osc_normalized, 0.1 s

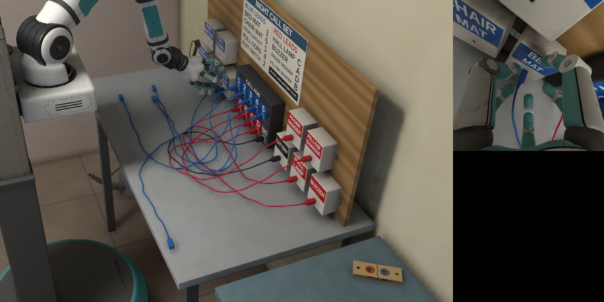R 663 222 97, 80 -3 -60, -22 -94 -25, 50, tips 0 -33 146, 43 -14 149, 20 26 146, -20 27 146, -32 -10 147. Base. Camera -97 -1507 1201, 34 72 -60, 92 -40 5

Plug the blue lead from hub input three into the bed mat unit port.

[-0.062, 0.012, 0.040, 0.002, 0.021, 0.061, 0.36, 0.000, 0.000, 0.000, -0.051, 0.016, -0.011, 0.000, 0.000, 0.000, 0.000, 0.000, 0.000, 0.000, 0.000, 0.000, 0.000, 0.000, 0.000]
